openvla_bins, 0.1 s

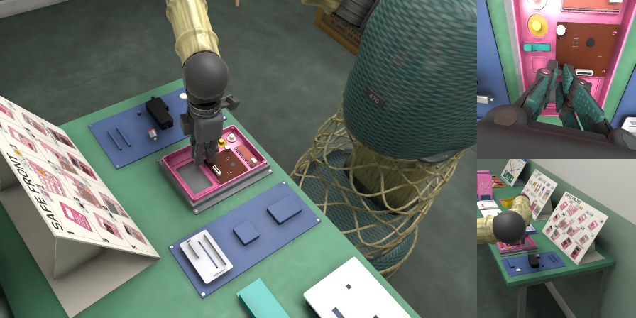R -79 -11 975, -8 62 78, 36 75 -56, 10. Camera 799, 8 -62 -78

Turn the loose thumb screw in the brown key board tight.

128 126 129 125 152 158 18
